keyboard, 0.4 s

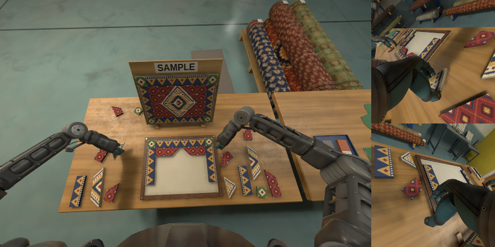R 218 707 163, 7 99 8, -67 11 -74, 55, tips 15 12 125, 24 82 126, 7 82 125, -10 40 66. L -397 707 117, -8 100 3, -93 -8 36, 45, tips 15 -16 124, 24 -76 125, 7 -76 125, -10 -42 56. Base. Head 0 69. Camera 1568, 0 93 36, 100 0 0

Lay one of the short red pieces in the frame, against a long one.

R> d52 w16 k1 e14 j1 x1 L> d109 s3 i1 e20 j1 x15
